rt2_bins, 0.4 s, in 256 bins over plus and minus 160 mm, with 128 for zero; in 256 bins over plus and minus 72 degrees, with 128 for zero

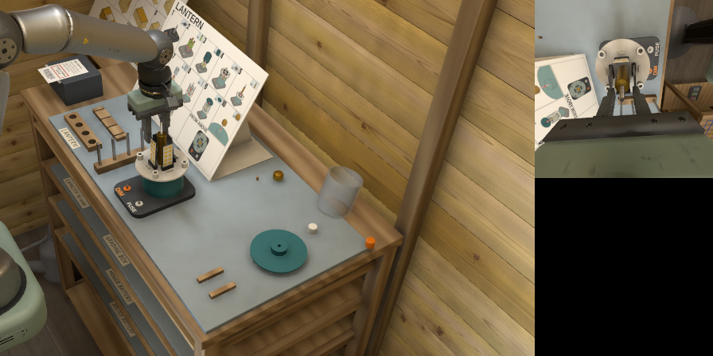R 486 95 162, 0 2 -100, -100 0 0, 31. Camera -62 -975 1100, 48 58 -66, 81 -58 8

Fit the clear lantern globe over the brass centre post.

0 128 128 144 128 128 128 183
